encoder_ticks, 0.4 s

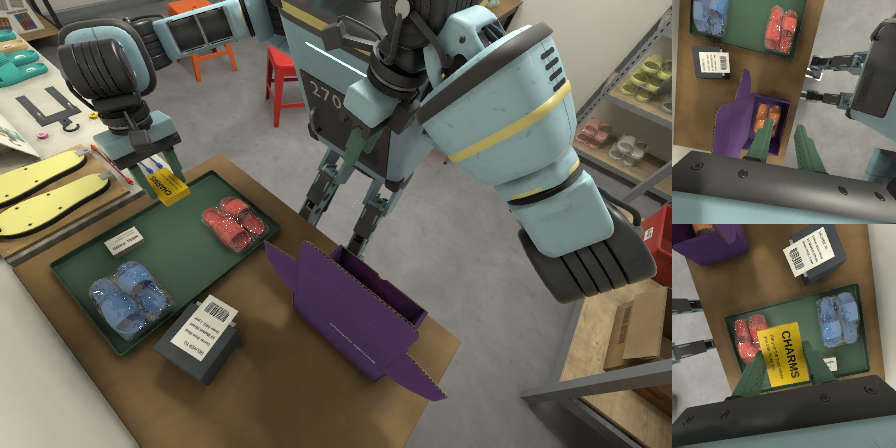R joints 93 31 -61 100 83 -101 -25, 494 -115 1030, 1 21 -98, 100 -1 1, 49. L joints 114 46 -51 130 121 -109 4, 302 175 1193, 1 -17 -99, -100 -1 -1, 30. Torso joints 461. Base. Camera 622 351 1498, -50 -30 -81, -64 76 12
3101,2397,1357,3181,2992,898,1758,49,3346,2569,1466,3526,3426,810,2090,30,461,0,0,2048

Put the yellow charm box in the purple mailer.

3102,2396,1357,3182,2992,897,1760,45,3346,2571,1468,3526,3427,810,2088,30,461,-19,40,2048
